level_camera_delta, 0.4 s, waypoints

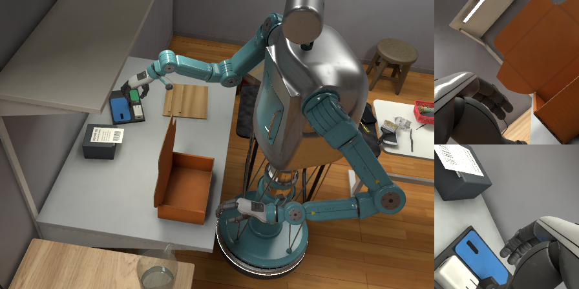R -229 1161 1340, -19 97 17, -95 -14 -28, 42, tips 15 18 124, 21 76 126, 4 75 125. L 139 1152 771, -67 74 3, 74 67 -4, 45, tips 15 -17 124, 21 -77 125, 4 -76 125. Base. Camera 2054, 7 73 69, 100 -10 0

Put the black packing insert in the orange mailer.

R483494527474496510501t500500500i500500500m500500500 L500500500500500500501t500500500i500500500m500500499 B500500500
